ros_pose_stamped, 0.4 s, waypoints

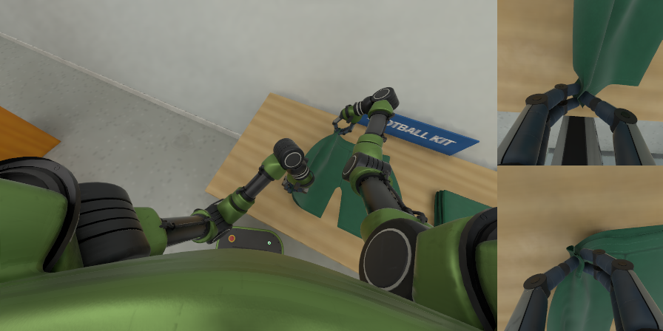R 699 -404 82, 0 0 -100, -37 -93 0, 1, tips 0 -9 145, 12 8 146, -12 8 146. L 337 -148 123, 0 0 -100, -38 -93 0, 0, tips 0 8 143, 12 -7 145, -12 -7 145. Base. Camera 98 6 773, 45 5 -89, 11 -99 0
right_pose: {position: {x: 0.6992, y: -0.4042, z: 0.0824}, orientation: {x: 0.982, y: -0.191, z: 0.000, w: 0.001}}
right_gripper: {position: 0.0005}
right_thumb: {thumb_x: 0.0000, thumb_y: -0.0094, thumb_z: 0.1450}
right_index: {index_x: 0.0115, index_y: 0.0081, index_z: 0.1463}
right_middle: {middle_x: -0.0115, middle_y: 0.0083, middle_z: 0.1464}
left_pose: {position: {x: 0.3371, y: -0.1482, z: 0.1233}, orientation: {x: -0.982, y: 0.191, z: 0.002, w: 0.001}}
left_gripper: {position: 0.0000}
left_thumb: {thumb_x: 0.0000, thumb_y: 0.0075, thumb_z: 0.1432}
left_index: {index_x: 0.0115, index_y: -0.0075, index_z: 0.1452}
left_middle: {middle_x: -0.0115, middle_y: -0.0065, middle_z: 0.1453}
base: {forward: 0.0000, left: 0.0000, turn_left: 0.000}

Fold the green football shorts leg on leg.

right_pose: {position: {x: 0.6988, y: -0.4045, z: 0.0825}, orientation: {x: 0.982, y: -0.191, z: 0.000, w: 0.001}}
right_gripper: {position: 0.0000}
right_thumb: {thumb_x: 0.0000, thumb_y: 0.0212, thumb_z: 0.1251}
right_index: {index_x: 0.0115, index_y: -0.0166, index_z: 0.1329}
right_middle: {middle_x: -0.0115, middle_y: -0.0164, middle_z: 0.1329}
left_pose: {position: {x: 0.3363, y: -0.1495, z: 0.1230}, orientation: {x: -0.981, y: 0.195, z: 0.001, w: -0.001}}
left_thumb: {thumb_x: 0.0000, thumb_y: -0.0191, thumb_z: 0.1266}
left_index: {index_x: 0.0115, index_y: 0.0144, index_z: 0.1338}
left_middle: {middle_x: -0.0115, middle_y: 0.0150, middle_z: 0.1335}
base: {forward: -0.0230, left: -0.0369, turn_left: 0.037}
